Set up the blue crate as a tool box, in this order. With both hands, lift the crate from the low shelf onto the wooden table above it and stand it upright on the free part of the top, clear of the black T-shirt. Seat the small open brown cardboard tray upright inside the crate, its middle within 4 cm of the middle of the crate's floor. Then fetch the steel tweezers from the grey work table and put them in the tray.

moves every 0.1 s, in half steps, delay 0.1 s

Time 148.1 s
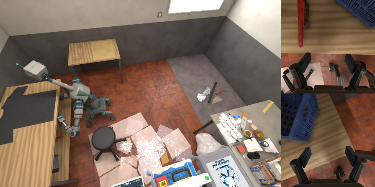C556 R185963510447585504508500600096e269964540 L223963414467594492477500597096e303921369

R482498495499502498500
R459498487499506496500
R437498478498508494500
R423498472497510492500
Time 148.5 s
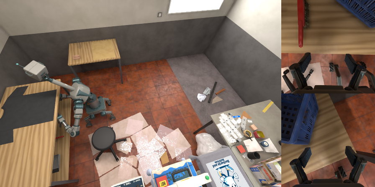C556 R179963508450586506511500599096e265963537 L223963414467594492477500597096e303921369

R414498469496512491500
R411498469496512491500
R408498468497512492500
R410498467497510492500
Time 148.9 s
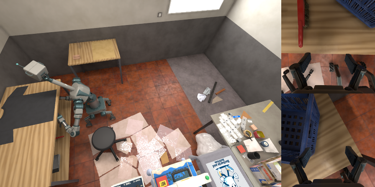C556 R160964502457590508520500598096e248956527 L223963414467594492477500597096e303921369

R410498467497510492500
R411498469497512492500
R414496469495512493500
R422496474495510493500
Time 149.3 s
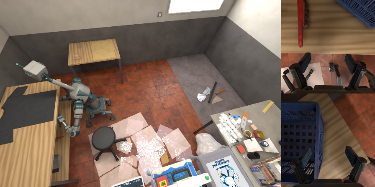C556 R140964494464593511528499596096e230944519 L223963414467594492477500597096e303921369

R440496480497506495500
R462496487496504498500
R481496494
R494496499
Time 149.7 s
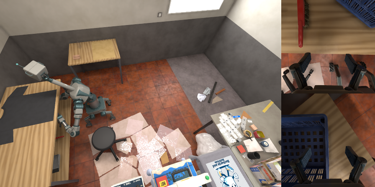C556 R129964490468594511533500594096e218931516 L223963414467594492477500597096e303921369

hold
R504498502500500500500
hold
R501498502
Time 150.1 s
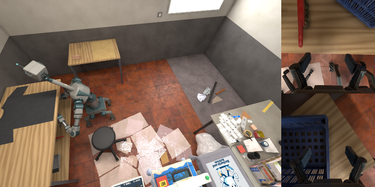C556 R128964490468594511533500594096e217930516 L223963414467594492477500597096e303921369

R502512499
R503528498500500500460
R505540497500500500460
R505540497501500502460
